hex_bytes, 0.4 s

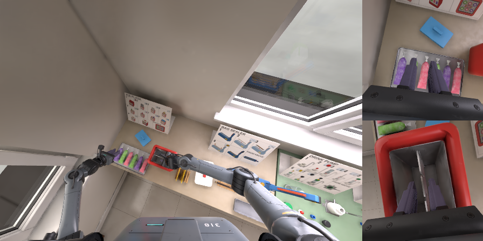R -128 923 63, -43 89 16, 34 0 94, 26. L -469 894 106, 18 85 50, 94 0 -34, 26. Base. Head 0 69. Camera 1103, 0 93 36, 100 0 0

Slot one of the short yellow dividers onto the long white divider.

9068005C9800800800B8F800800800800800800B9A800800800800800
